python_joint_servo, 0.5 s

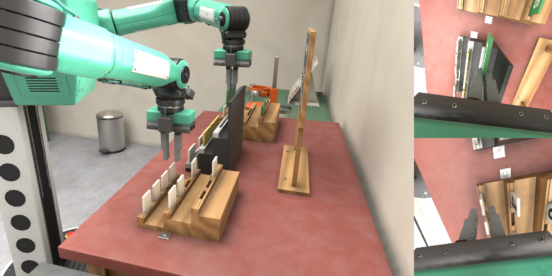R joints 105 69 -120 133 -97 74 -7, 409 -311 893, 0 0 -100, 94 -34 0, 20. L joints 103 7 -100 82 -77 85 -37, 595 -59 1013, 0 3 -100, 94 -34 -1, 4. Torso joints 614. Base. Camera 435 -1063 1223, 8 93 -35, 100 -8 2
right.servo_j([1.828, 1.207, -2.096, 2.313, -1.699, 1.298, -0.121])
right.gripper.move(0.020)
left.servo_j([1.793, 0.128, -1.745, 1.424, -1.345, 1.490, -0.654])
left.gripper.move(0.004)
torso.move(0.614)
base.move(0.000, 0.000, 0.000)

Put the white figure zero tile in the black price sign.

right.servo_j([1.826, 1.204, -2.096, 2.314, -1.701, 1.298, -0.117])
left.servo_j([1.762, -0.044, -1.744, 1.341, -1.359, 1.471, -0.562])
left.gripper.move(0.000)
